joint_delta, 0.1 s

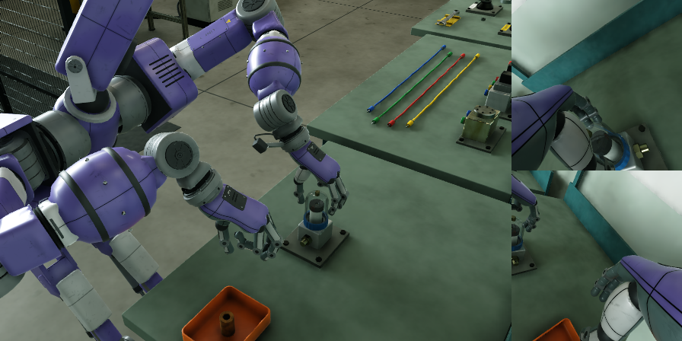R joints 133 45 -84 113 -103 75 -131, 524 -80 192, 0 0 -100, 92 39 0, 46, tips 15 16 125, 24 77 125, 6 78 125, -10 40 66. L joints -18 135 45 119 69 -56 85, 535 179 115, 0 0 -100, -99 -10 0, 56, tips 15 -11 124, 24 -82 125, 7 -82 125, -10 -40 66. Torso joints 373. Base. Camera 865 -575 780, -44 69 -58, 85 53 -3

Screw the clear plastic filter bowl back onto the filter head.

Rt500499500i500500500r500500500 L500499500500500500499493t500495500i500505500m500505500r500500500 B500500500
